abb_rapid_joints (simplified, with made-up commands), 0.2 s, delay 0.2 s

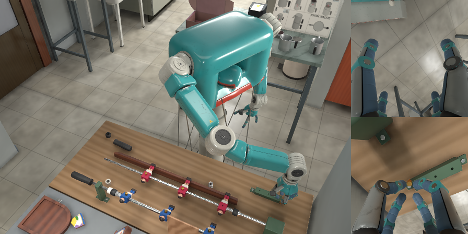R joints 64 17 -68 53 -112 78 94, 534 -104 882, 0 0 -100, -68 73 0, 21, tips 0 -17 123, 17 0 123, 0 17 123, -18 0 123. L joints -27 35 -44 77 -155 50 -116, -69 358 588, -33 0 -94, -75 -61 27, 126, tips 0 73 123, 73 0 123, 0 -73 123, -73 0 123. Torso joints 569. Base. Camera 841 -854 2032, -58 42 -70, 60 80 -1
T_ROB_R: MoveAbsJ [64.2,16.8,-68.0,53.2,-112.2,78.0,94.0], v10, fine, tool0;
T_ROB_R: g_MoveTo 20.9;
T_ROB_R: Set_thumb [0.0,-17.2,123.2];
T_ROB_R: Set_index [17.3,0.0,122.9];
T_ROB_R: Set_middle [0.0,17.1,123.0];
T_ROB_R: Set_ring [-17.6,0.0,122.7];
T_ROB_L: MoveAbsJ [-26.8,35.3,-44.0,77.1,-154.5,49.9,-116.2], v10, fine, tool0;
T_ROB_L: g_MoveTo 126.1;
T_ROB_L: Set_thumb [0.0,72.7,123.1];
T_ROB_L: Set_index [72.8,0.0,123.1];
T_ROB_L: Set_middle [0.0,-72.8,123.1];
T_ROB_L: Set_ring [-72.8,0.0,123.1];
Set_torso [568.9];
Set_base [0.0,0.0,0.0];

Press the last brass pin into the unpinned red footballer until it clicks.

T_ROB_R: MoveAbsJ [62.8,13.1,-68.9,46.3,-113.1,73.8,91.3], v150, fine, tool0;
T_ROB_R: g_MoveTo 21.2;
T_ROB_R: Set_index [17.8,0.0,122.4];
T_ROB_R: Set_middle [0.0,17.4,123.1];
T_ROB_R: Set_ring [-17.7,0.0,122.6];
